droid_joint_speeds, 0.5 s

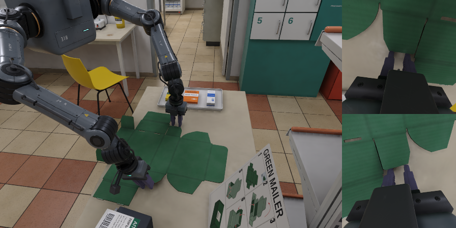R joints 74 43 -105 60 -42 12 12, 626 -342 32, 26 27 -93, 94 13 31, 24. L joints 81 -2 -125 52 -57 13 68, 562 53 12, 0 2 -100, -99 -14 0, 24. Torso joints 489. Base. Camera 963 -779 722, -38 72 -58, 90 44 -3

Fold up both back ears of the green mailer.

[0.05, -0.08, 0.05, -0.07, -0.17, 0.33, -0.01, 0.74, 0.01, 0.03, 0.01, 0.04, 0.00, -0.02, 0.00, 0.74, -0.001, 0.000, 0.000, 0.000]
